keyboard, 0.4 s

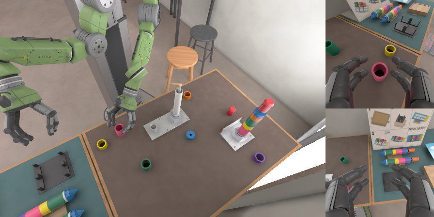R -374 486 225, 30 74 -60, -89 0 -45, 53, tips 18 -35 146, 18 35 146, -18 35 146, -18 -35 147. L -189 682 354, -33 63 -70, -90 0 43, 53, tips 18 35 147, 18 -35 147, -18 -35 147, -18 35 147. Camera 747, 1 83 55, 100 -1 0

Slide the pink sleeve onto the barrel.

L> a2 f3 s4 x1 thumb 0 -2 0 index 0 1 0 middle 0 2 0 ring 0 -1 0
